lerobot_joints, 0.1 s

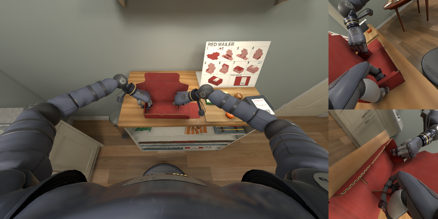R joints 46 40 -64 96 71 -47 -54, 535 -98 912, 37 0 -93, 0 100 0, 0, tips 18 42 105, 19 56 108, 6 45 63, -10 43 56, -22 42 51. L joints 60 39 -78 83 102 -61 -59, 503 117 918, -7 0 -100, 4 100 0, 3, tips 16 -38 124, 23 -56 123, 8 -56 122, -10 -44 55, -22 -42 51. Torso joints 798. Base. Head 0 57. Camera 114 0 1497, 55 0 -84, 0 -100 0
{"right_j1.pos": 45.6, "right_j2.pos": 40.2, "right_j3.pos": -64.5, "right_j4.pos": 96.0, "right_j5.pos": 70.8, "right_j6.pos": -47.3, "right_j7.pos": -54.0, "right_grip.pos": 0, "right_thumb_x.pos": 18.5, "right_thumb_y.pos": 42.4, "right_thumb_z.pos": 105.5, "right_index_x.pos": 18.7, "right_index_y.pos": 56.3, "right_index_z.pos": 107.8, "right_middle_x.pos": 6.3, "right_middle_y.pos": 45.0, "right_middle_z.pos": 62.6, "right_ring_x.pos": -10.1, "right_ring_y.pos": 43.1, "right_ring_z.pos": 55.6, "right_little_x.pos": -21.9, "right_little_y.pos": 41.6, "right_little_z.pos": 51.1, "left_j1.pos": 60.1, "left_j2.pos": 38.9, "left_j3.pos": -77.7, "left_j4.pos": 83.1, "left_j5.pos": 101.9, "left_j6.pos": -61.0, "left_j7.pos": -58.9, "left_grip.pos": 3, "left_thumb_x.pos": 16.1, "left_thumb_y.pos": -37.9, "left_thumb_z.pos": 124.0, "left_index_x.pos": 23.0, "left_index_y.pos": -55.8, "left_index_z.pos": 123.5, "left_middle_x.pos": 8.0, "left_middle_y.pos": -55.6, "left_middle_z.pos": 122.5, "left_ring_x.pos": -10.2, "left_ring_y.pos": -44.1, "left_ring_z.pos": 55.5, "left_little_x.pos": -22.3, "left_little_y.pos": -41.7, "left_little_z.pos": 50.9, "t1.pos": 798.4, "forward.pos": 0.0, "left.pos": 0.0, "turn_left.pos": 0.0, "pan.pos": -0.1, "tilt.pos": 57.2}

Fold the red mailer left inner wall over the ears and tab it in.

{"right_j1.pos": 45.7, "right_j2.pos": 39.8, "right_j3.pos": -64.5, "right_j4.pos": 95.0, "right_j5.pos": 71.2, "right_j6.pos": -47.4, "right_j7.pos": -54.3, "right_grip.pos": 0, "right_thumb_x.pos": 24.6, "right_thumb_y.pos": 65.3, "right_thumb_z.pos": 83.4, "right_index_x.pos": 22.7, "right_index_y.pos": 36.1, "right_index_z.pos": 94.4, "right_middle_x.pos": 6.3, "right_middle_y.pos": 45.1, "right_middle_z.pos": 62.6, "right_ring_x.pos": -10.2, "right_ring_y.pos": 43.4, "right_ring_z.pos": 55.4, "right_little_x.pos": -21.5, "right_little_y.pos": 41.6, "right_little_z.pos": 51.1, "left_j1.pos": 58.7, "left_j2.pos": 37.7, "left_j3.pos": -78.1, "left_j4.pos": 80.0, "left_j5.pos": 102.5, "left_j6.pos": -60.8, "left_j7.pos": -60.8, "left_grip.pos": 0, "left_thumb_x.pos": 18.7, "left_thumb_y.pos": -60.4, "left_thumb_z.pos": 113.5, "left_index_x.pos": 21.5, "left_index_y.pos": -47.7, "left_index_z.pos": 120.5, "left_middle_x.pos": 6.5, "left_middle_y.pos": -48.1, "left_middle_z.pos": 119.5, "left_ring_x.pos": -10.2, "left_ring_y.pos": -43.7, "left_ring_z.pos": 55.4, "left_little_x.pos": -21.7, "left_little_y.pos": -41.4, "left_little_z.pos": 51.3, "t1.pos": 796.8, "forward.pos": 0.0, "left.pos": 0.0, "turn_left.pos": 0.0, "pan.pos": -0.1, "tilt.pos": 57.1}
